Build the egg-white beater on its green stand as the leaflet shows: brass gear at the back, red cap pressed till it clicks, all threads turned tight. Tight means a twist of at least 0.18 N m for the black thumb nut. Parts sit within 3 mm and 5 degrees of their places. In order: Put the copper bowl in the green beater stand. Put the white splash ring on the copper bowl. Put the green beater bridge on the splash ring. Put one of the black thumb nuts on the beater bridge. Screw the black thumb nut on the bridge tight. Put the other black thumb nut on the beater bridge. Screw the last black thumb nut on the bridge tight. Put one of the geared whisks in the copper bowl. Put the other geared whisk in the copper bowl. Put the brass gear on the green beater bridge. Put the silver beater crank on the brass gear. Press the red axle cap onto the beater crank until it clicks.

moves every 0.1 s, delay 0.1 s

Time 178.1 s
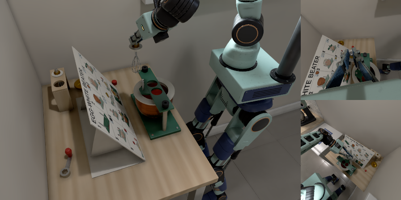C544 R490605439457568560582501558012e566514459

R531517494e507498497
R519511496
R509505497
hold
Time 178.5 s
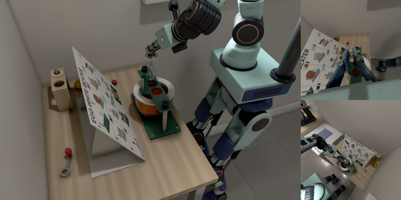C544 R500610437457568560582501557012e568514458

hold
hold
R499502500
R499504500
R500507500
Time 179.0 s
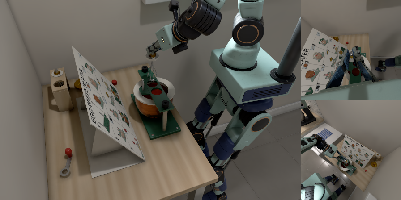C544 R500611437458568560582501557012e566514459

R500510500
R500513500
R500516500499500499500
R500523500
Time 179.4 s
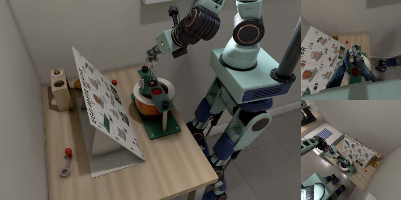C544 R500616437458568560582501557012e560516459

R500530500
R499535499
R500537499e461519495
R501535500
